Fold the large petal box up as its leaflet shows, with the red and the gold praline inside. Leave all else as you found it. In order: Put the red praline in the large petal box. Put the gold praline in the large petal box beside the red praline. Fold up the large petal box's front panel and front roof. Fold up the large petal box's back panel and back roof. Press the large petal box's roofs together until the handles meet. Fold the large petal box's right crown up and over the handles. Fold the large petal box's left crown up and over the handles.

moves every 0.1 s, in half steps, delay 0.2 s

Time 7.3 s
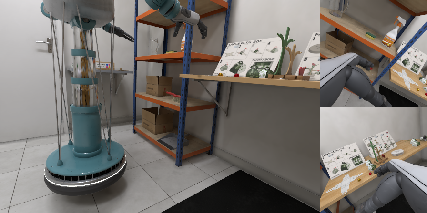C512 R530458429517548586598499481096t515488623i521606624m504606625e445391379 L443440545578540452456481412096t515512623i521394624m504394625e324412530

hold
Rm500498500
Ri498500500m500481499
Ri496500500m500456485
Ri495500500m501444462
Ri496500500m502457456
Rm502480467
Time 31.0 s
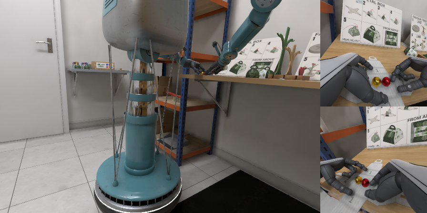C512 R576496499443558558575508565006t515532625i515561625m506543574e587430393 L570496513548559435421497439060t515502625i515398624m506457574e457454542

Ri498504501
hold
hold
hold
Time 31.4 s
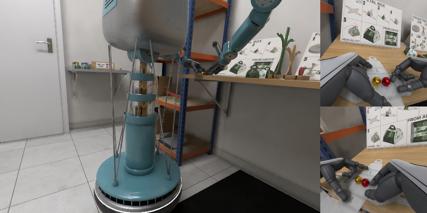C512 R576496499443558558575508565006t515532625i515561625m506543574e587430393 L570496513548559435421497439072t515512623i515394624m506456574e457454542

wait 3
L501498502
L501496502
Ri498505501 L500494500
Re504494507 L498488501
Ri498505500 L496480505
R498510497 L493474507
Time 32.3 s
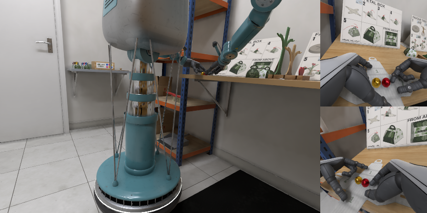C512 R576496499443558558575508565006t515532625i515562625m506543574e587430393 L570495513548559435421497439072t515512623i515394624m506456574e457454543

R494512494 L487470509501498497500
R486512490 L471474507501494494500
R476512482i498504501 L453480502505488489500
R467514476 L437488499508484487500
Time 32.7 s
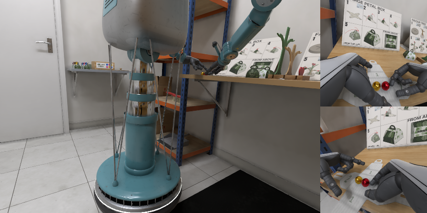C512 R575496498444558559575507565007t515532625i515563625m506543574e587430393 L567489515550559436422499438072t515512623i515394624m506456574e452453543

R461514473i499499501 L427492498509482485500
R465514475i499497500 L422496499510480482500
R475512480i499498500 L425498499511480483500
R484510487i499498500 L438498498508484487500
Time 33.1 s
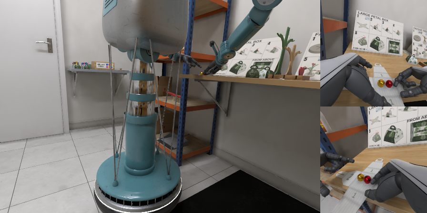C512 R569496494444558559575507565007t515532625i515565626m507543574e586430389 L552486515565556448432512428072t515512623i515394624m506456574e432455527

Ri498500500 L457500497505488489500
R498508497i498501500 L476502499503494493500
L490500499
hold
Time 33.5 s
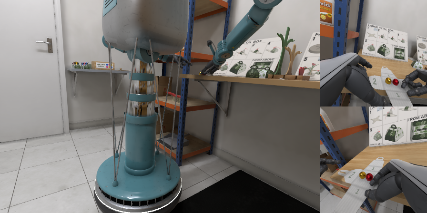C512 R567496493444558558575507565006t515531625i515561625m507543574e586430388 L542486515573553456439520423072t515512623i515394624m506456574e421453512

hold
Ri498502500
R499506496
R499502496
R499496496
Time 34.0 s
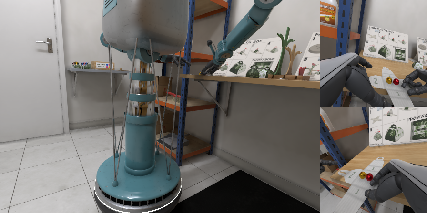C512 R567496493443558558575508565006t515532625i515562625m507543574e586430388 L541486515573553457440520423072t515512623i515394624m506456574e421453512

R502490499
R510488508498498501500i499500500
R522494515i500499500
R528500517500498500500e512492521
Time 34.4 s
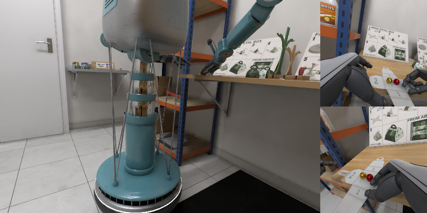C512 R568494493443559557575509566006t515532625i515563625m507543574e588427389 L541486515573553457439520423072t515512623i515394624m506456574e421453512

R527506518
R520512513
R509514506
R500514500
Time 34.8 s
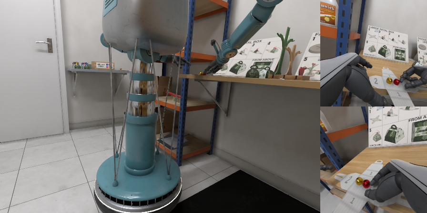C512 R573496497442559557574509567006t515532625i515562625m507543574e589427393 L542486515573553457439520423072t515512623i515394624m506456574e421453513

R495512496
R487512492
R476512485i499502501
R470512479i499501500
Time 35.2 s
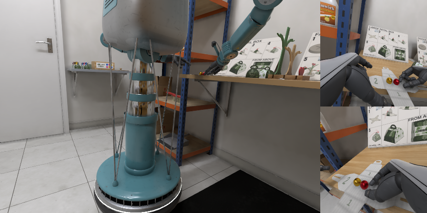C512 R573496497443558558575507566006t515532625i516562625m506543574e588429392 L541486515573553457439520423072t515512623i515394624m506456574e421453513

R470512479
R478512485
R487512492
R491512494497498502500i499497499
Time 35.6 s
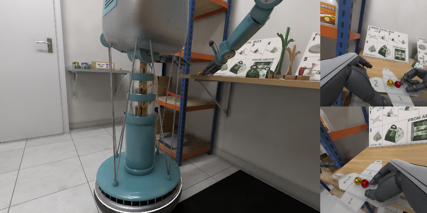C512 R569496494443558558575507566008t515532625i516565626m506543574e587429390 L541486515573553457439520423072t515512623i515394624m506456574e421453513

Ri499496499
Ri499495499
Ri498495499
hold
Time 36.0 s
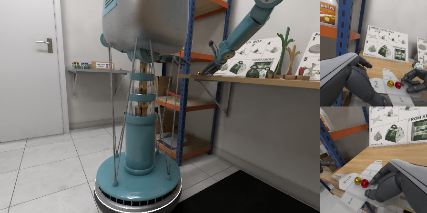C512 R569496494443558558574507566007t515532625i516564626m507543574e587429390 L541486515573553457439520423072t515512623i515394624m506456574e421453513

L502508499
Ri499496500 L504522492502500499500
L510538486503500498500
L513554480505502497500
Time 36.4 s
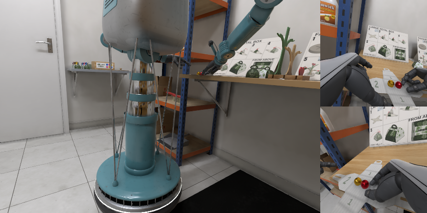C512 R569496494443558558574507566006t515532625i515562626m507543574e587429390 L542489514573553457440521423072t515512623i515394624m506456574e422454511

Ri499497499 L517554475506502498500
L520538468504502499500
L521518467
Ri499499499 L517500472498498501500
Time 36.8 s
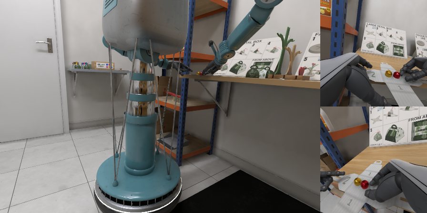C512 R569496494443558558574507566005t515532625i515561625m507543574e587429390 L546498508574553458439525425072t515512623i515394624m506456574e428457504

L512482482492494506500
L507464493487490509500
R494512494i498500500 L508456504482488509500
Ri498501500 L514456514482490509500t501500500e504502514
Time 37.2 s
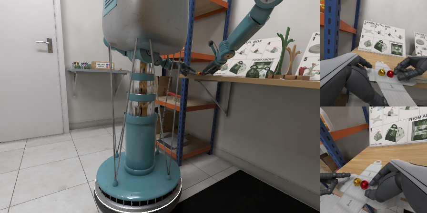C512 R568496494443558558574507567005t515532625i516560625m507543574e587429390 L548493505573553458442517420072t515512623i515394624m506456574e429457499

L524460518487496509500
Ri498501500 L530466521488502508500
Ri498502501 L536474522490506507500
L542480523492508506500
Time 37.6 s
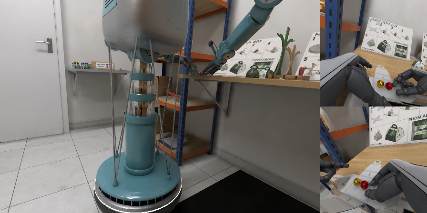C512 R568496494443558558574507567005t515532625i516560625m507543574e587429390 L553486509572553455443506418072t515512623i515394624m506456574e432459505

Ri498503501 L546488522492510506500
L549496523492514506500
L543500522493514504500
Ri498504501 L533504517496510505500
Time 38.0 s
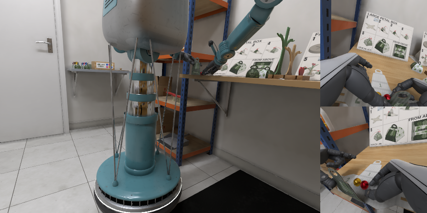C512 R568496494443558558574507567005t515532625i516560625m507543574e587429390 L562483513566553446437499422072t515512623i515394624m506456574e442460520

L519504511498506504500
hold
Ri497505501
hold
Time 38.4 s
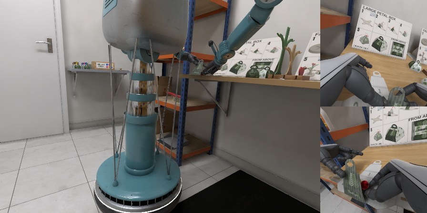C512 R568496494443558558574507567005t515532625i516560625m507543574e587429390 L566484515561553442433495426072t515512623i515394624m506456574e448459528

hold
Ri497506501 L503500501
L501500502
L498502501500502500500
Ri497507501 L495502503498502501500
L491502508497502502500
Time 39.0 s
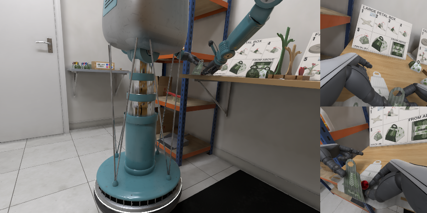C512 R568496494443558557574507567005t515532625i515561625m507543574e587429390 L566484515561553442433495426072t516512623i515394624m506456574e447459529

R495512496499500498500 L488502510498504504500
R495512496503500493500 L485504510498506504500
R495512496505500489500i497507501 L485504510496506505500
R495510496506500487500 L486504512494504506500
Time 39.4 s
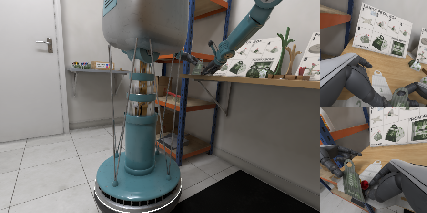C512 R568496494443559558574506567006t515532625i515561625m507543574e586430389 L564484517559553439431493428072t516512623i515394624m506456574e446457533

R495510496506500487500 L492508510493502507500
R495510496508500487500 L499510506492502510500
R496508498508500487500t497498500 L508512502491502511500
R496508498507500486500 L516516499488500515500
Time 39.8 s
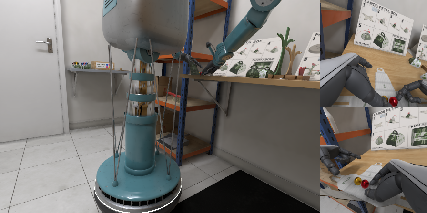C512 R568496493449560561574495567005t518533624i515563626m507543574e581435385 L561486518555553435430486430072t516512623i515394624m506456574e446455538

R497508499507500486500t495497500 L521516498488498515500
R496508498507500486500t495497500i498503500 L519514497490498514500
R496508498508500487500t494497500 L515512497493498512500e524500508
R499508498505500489500t493496500i498502500 L512508499496498508500e517498508
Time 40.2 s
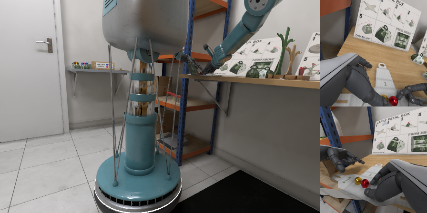C512 R567496493455561565573483566006t518533624i515564626m507543574e576439382 L564488518549553431432474431072t516512623i515394624m506456574e452455540

R499508498503500493500t495498500i499500500 L506504501498500504500e509500503
Rt497504499i501493498m500500499
Rt498512497i502486496m500500497
Rt499518494i503480493
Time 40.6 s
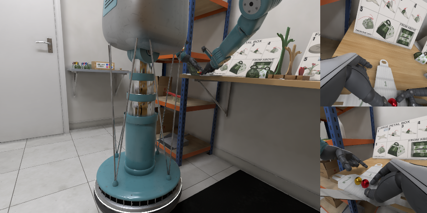C512 R567496493458560568572476565006t518533624i515564625m507543574e573441381 L566490518547553430434468432072t516512623i515394624m506456574e454455541

Rm500500497
Rt499506498i501495498m500500497
R500504500501502497500t498501500i500499500m500500497 L500502500
R499504498502500496500t498498501i500502501m500500497
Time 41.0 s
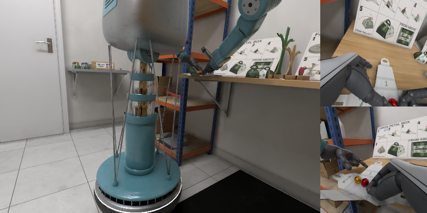C512 R567497493458561568572476566000t518542621i517552622m507544571e573441381 L566490518547553430434469432072t516512623i515394624m506456574e454455541

R499504498503500493500t497496501i499504502m500500497
R499504498503500493500t497495502i499504502m500500497
R497504499504500495500t497494502i499505502e489508498
Rt497493502m500500501
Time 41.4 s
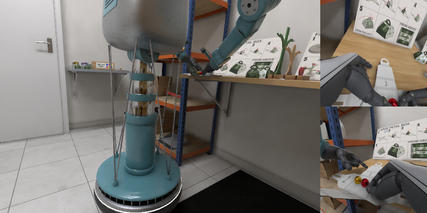C512 R567497493461561569571472565000t518541622i517554623m507544567e572442381 L566490518547553430434469432072t516512623i515394624m506456574e454455541

Ri499504501m500500503
R499504498499500498500t497493502i499504501
Rt497493502m500500503
Rt497493502m500500503
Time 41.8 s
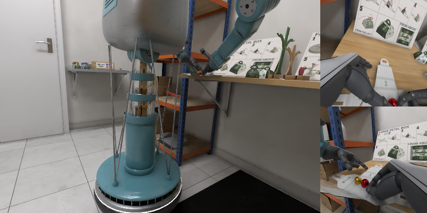C512 R567497493462560570571470564000t518540622i516557624m507544568e571443380 L566490518547553430434469432072t516512623i515394624m506456574e454455541

R497506499
Ri500502500 L503502498498500501500
Rm499500501 L509504492498498504500
L515504483498498504500
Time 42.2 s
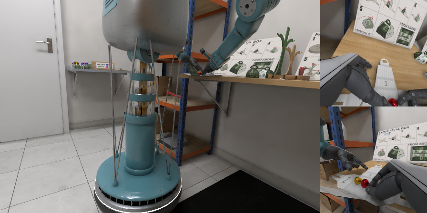C512 R567497493462560570570470564000t518539623i516559625m507544571e571443380 L566490518547553430434469432072t516512623i515394624m506456574e454455541

Rm500500501 L520504475498498504500
Ri499502501 L520502472498498504500
R499506498498500501500m500500501 L520500475
R500506500496500505500 L514500481498500501500
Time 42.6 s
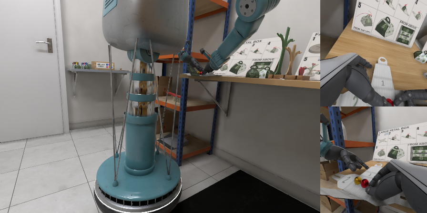C512 R567497493462560570570470564000t518539623i516559624m506544572e571443380 L570491513547553429436465432072t516512623i515394624m506456574e459457536

R501506502492500510500 L508500490
R501506502488500515500
R501506502486500519500t496494501
R501506502485498522500
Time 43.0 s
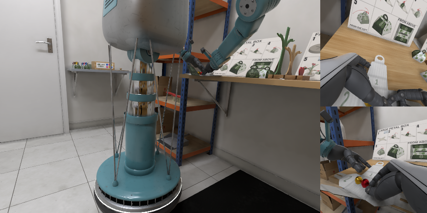C512 R568497493459561568572476565000t519539623i516559625m506544573e573442381 L572491510546553429436464432072t516512623i515394623m506456574e461458535

R501506502484498523500
R500508500484500523500 L500498500i500502500
R500508500483500521500
R502508499486500519500 L497496502507508496500i500501500
